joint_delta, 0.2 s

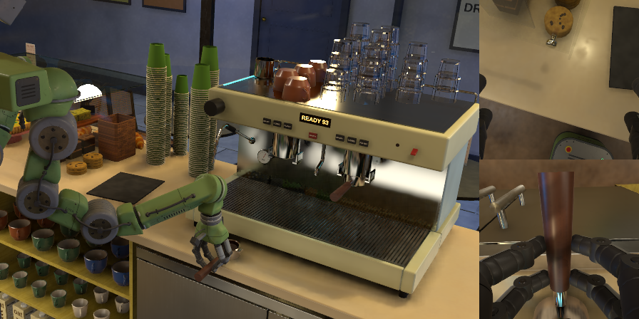R joints 43 -16 63 64 136 133 0, 409 -470 14, 13 0 -99, 0 100 0, 17, tips 18 -16 145, 18 16 146, -18 15 146, -18 -15 146. L joints 16 -26 92 78 114 155 -157, 488 311 254, 45 13 -88, 26 -96 0, 126, tips 18 74 147, 18 -74 147, -18 -74 147, -18 74 147. Torso joints 782. Camera -868 -1275 901, 81 47 -35, 52 -85 6

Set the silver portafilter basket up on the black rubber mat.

R500497516498489518489486t500526487i500462476m500463477r500537477 L501500500501501500500500
